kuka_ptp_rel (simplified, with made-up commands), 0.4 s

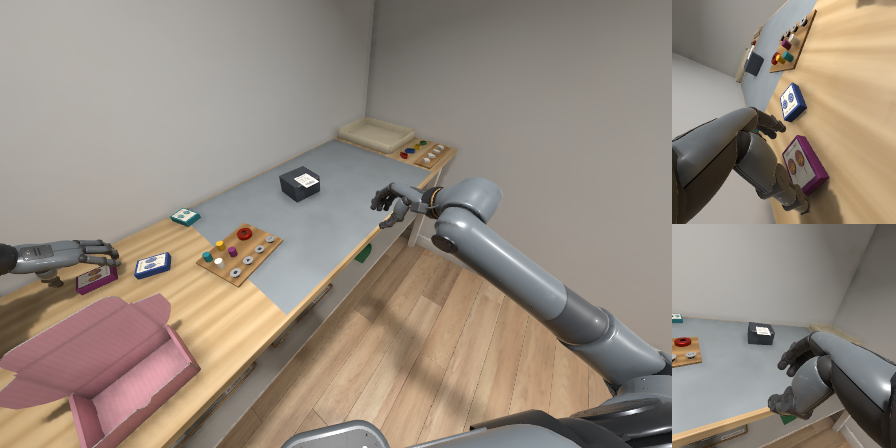R joints 3 57 -6 137 44 -58 52, 539 -203 163, 24 42 -87, 96 0 27, 39, tips 17 19 124, 26 75 125, 6 74 125, -15 75 121. L joints 41 91 -54 74 134 -49 -91, 579 560 52, 33 19 -92, -51 86 0, 96, tips 17 10 123, 29 -104 124, 6 -106 125, -18 -104 121. Torso joints 576. Base. Head -10 43. Camera 131 -15 536, 72 -13 -68, -17 -98 0

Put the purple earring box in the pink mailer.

R: PTP_REL {A1 -0.19, A2 0.02, A3 0.18, A4 0.11, A5 0.06, A6 0.04, A7 -0.04}
R: GRIP(39.5)
L: PTP_REL {A1 -0.41, A2 -5.31, A3 0.48, A4 -6.14, A5 -1.21, A6 -0.71, A7 -2.77}
L: SET_thumb({thumb_x 0.1, thumb_y 7.1, thumb_z -2.3})
L: SET_index({index_x -0.1, index_y -1.5, index_z -0.8})
L: SET_middle({middle_x 0.0, middle_y 0.1, middle_z -1.0})
